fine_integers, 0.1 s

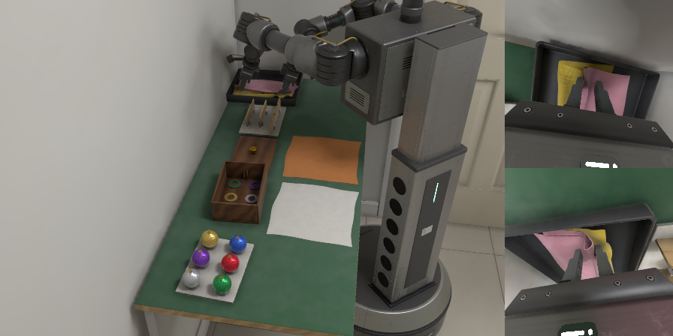R 597 101 36, 37 13 -92, -74 64 -21, 25. L 715 237 35, 37 13 -92, 74 -64 20, 22. Base. Camera -1067 1119 1120, 71 -36 -61, -48 -88 -4
59680,10099,3559,-11804,24708,-602,2456,71463,23714,3505,27403,13110,6139,2222,0,0,0

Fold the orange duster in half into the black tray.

59036,10610,5846,-11859,24907,-400,2470,70804,24231,5882,27546,13009,5992,2222,8,0,-1
